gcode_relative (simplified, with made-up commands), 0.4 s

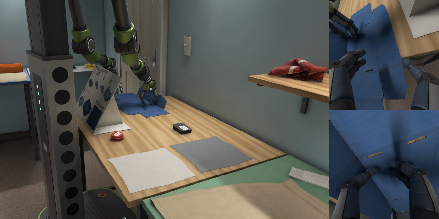R 489 128 20, 2 13 -99, -93 37 3, 26, tips 0 -22 145, 12 20 146, -12 21 146. L 357 322 53, 7 -74 -67, -83 33 -45, 83, tips 0 50 145, 12 -49 147, -12 -50 147. Base. Camera -481 -1243 537, 60 74 -32, 78 -62 3

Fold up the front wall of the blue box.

T1 G91 G1 X0.0 Y0.0 Z0.0 A0.0 B0.0 C0.0 S33.1
T1 M100 (thumb) 0.0 0.2 1.1
T1 M100 (index) 0.0 1.1 0.4
T2 G91 G1 X-1.5 Y-2.8 Z-28.6 A0.5 B0.7 C-0.1 S83.1
